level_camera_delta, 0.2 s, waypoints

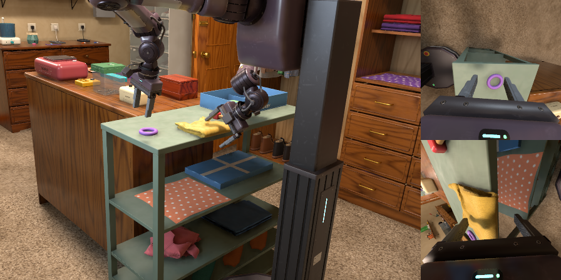R 42 450 1396, -63 69 34, 50 71 -50, 105. L -212 348 1294, -18 97 18, -68 -26 68, 60. Base. Camera 1362, 2 33 94, 100 -5 0

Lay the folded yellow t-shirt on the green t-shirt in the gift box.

R495501504500500500500 L500500499500500500500 B500500500
